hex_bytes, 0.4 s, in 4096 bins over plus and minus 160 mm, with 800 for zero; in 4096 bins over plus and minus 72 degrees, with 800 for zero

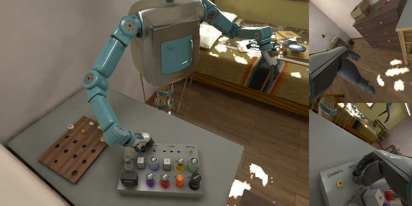R -76 740 454, 1 100 0, 90 -1 44, 29, tips 15 25 124, 24 69 125, 7 69 126. L 614 611 851, 0 100 0, -47 0 88, 96, tips 15 12 123, 21 -106 124, 4 -106 125. Base. Camera 816, -2 70 72, 100 3 0

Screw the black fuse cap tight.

7ED8007FB801800308B40800800800800800800800800800800800800800800800000800800800800800800800800800800800800
